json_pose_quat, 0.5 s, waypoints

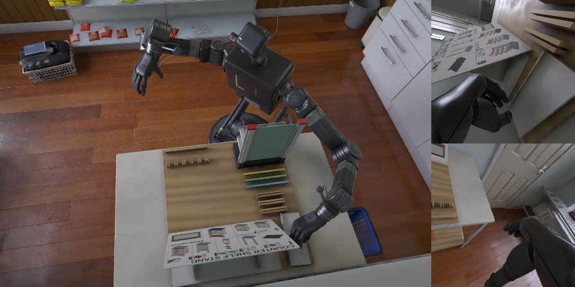R 471 -281 1076, 0 0 -100, 100 0 0, 96, tips 15 -12 123, 21 106 124, 4 106 125, -13 107 122, -28 104 102. L 584 554 897, 46 36 -81, -66 75 -5, 15, tips 15 -32 124, 21 -62 125, 4 -61 125, -13 -62 122, -27 -65 110. Base. Camera 952 367 1981, -41 -26 -88, -60 80 4
{"right": {"position": [0.471, -0.281, 1.076], "rotation": [0.002, 0.707, 0.707, 0.001], "gripper": 0.096, "thumb": [0.015, -0.012, 0.123], "index": [0.021, 0.106, 0.124], "middle": [0.004, 0.106, 0.125], "ring": [-0.013, 0.107, 0.122], "little": [-0.028, 0.104, 0.102]}, "left": {"position": [0.584, 0.554, 0.897], "rotation": [0.292, -0.346, 0.887, 0.086], "gripper": 0.015, "thumb": [0.015, -0.032, 0.124], "index": [0.021, -0.062, 0.125], "middle": [0.004, -0.061, 0.125], "ring": [-0.013, -0.062, 0.122], "little": [-0.027, -0.065, 0.110]}, "base": [0.000, 0.000, 0.000]}

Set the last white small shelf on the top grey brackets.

{"left": {"position": [0.582, 0.554, 0.873], "gripper": 0.061, "thumb": [0.015, -0.007, 0.124], "index": [0.021, -0.087, 0.125], "middle": [0.004, -0.087, 0.125], "ring": [-0.012, -0.083, 0.123], "little": [-0.027, -0.090, 0.109]}}
